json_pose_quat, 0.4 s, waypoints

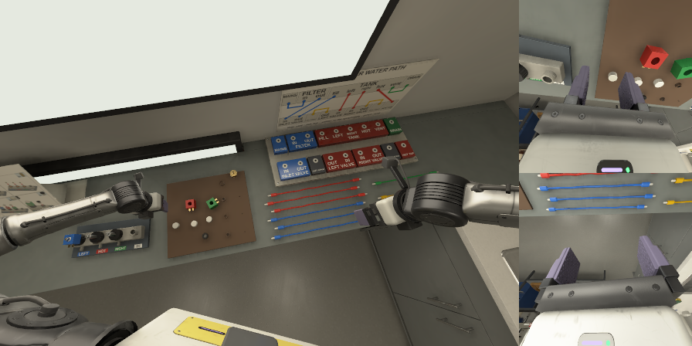R 370 -268 331, 7 5 -100, 52 -85 -1, 94. L 274 414 110, 0 1 -100, 38 -92 0, 48. Base. Head 12 69. Camera 215 12 837, 36 8 -93, 21 -98 0
{"right": {"position": [0.370, -0.268, 0.331], "rotation": [0.017, -0.962, -0.271, -0.039], "gripper": 0.094}, "left": {"position": [0.274, 0.414, 0.110], "rotation": [0.002, -0.981, -0.194, -0.002], "gripper": 0.048}, "base": [0.000, 0.000, 0.000], "head": [0.211, 1.199]}

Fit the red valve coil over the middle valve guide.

{"right": {"position": [0.370, -0.269, 0.331]}, "left": {"position": [0.326, 0.329, 0.074], "rotation": [0.002, -0.979, -0.203, -0.002]}}
